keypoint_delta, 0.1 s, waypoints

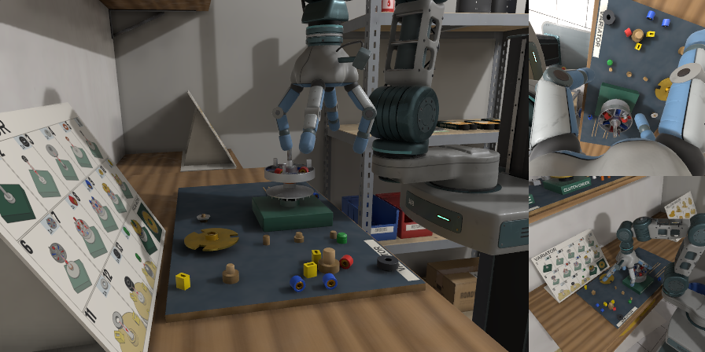R 98 105 667, 0 100 1, -95 0 33, 105, tips 0 -61 158, 124 0 138, 0 63 158, -124 0 138. Base. Camera 1154, -1 24 97, 100 2 0

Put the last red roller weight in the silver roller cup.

R505520467481499548523500449t500515500i500500499m500485500r500500500 B501500500
